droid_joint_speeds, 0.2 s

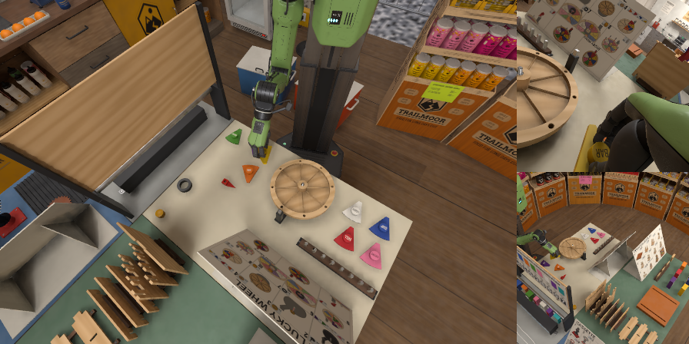R joints -2 4 126 -88 11, 444 -178 99, 0 4 -100, 99 -15 -1, 22, tips 15 26 124, 24 63 126, 6 64 125, -10 43 56. Torso joints 806. Base. Camera 900 -23 849, -43 -18 -89, -26 96 -6

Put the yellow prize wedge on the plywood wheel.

[0.01, -0.01, -0.01, 0.00, -0.01, 0.92, 0.000, 0.000, 0.000, 0.000, 0.000, 0.000, 0.000, 0.000, 0.000, 0.000, 0.000, 0.000, 0.000, 0.000, 0.000, 0.24]
